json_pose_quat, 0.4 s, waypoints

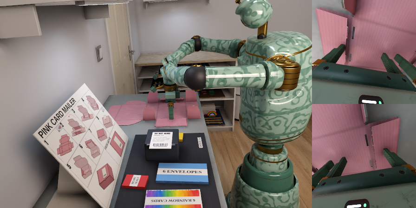R 500 -179 28, -1 5 -100, 0 -100 -5, 110. L 498 -12 28, 0 -7 -100, -1 -100 7, 110. Base. Camera 463 1157 546, 9 -92 -37, -100 -7 -7
{"right": {"position": [0.500, -0.179, 0.028], "rotation": [0.026, -1.000, -0.002, 0.003], "gripper": 0.110}, "left": {"position": [0.498, -0.012, 0.028], "rotation": [0.035, 0.999, -0.005, 0.001], "gripper": 0.110}, "base": [0.000, 0.000, 0.000]}

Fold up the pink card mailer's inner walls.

{"right": {"position": [0.500, -0.217, 0.068], "rotation": [0.029, -1.000, -0.001, 0.003]}, "left": {"position": [0.499, 0.027, 0.068], "rotation": [0.037, 0.999, -0.004, 0.001]}}
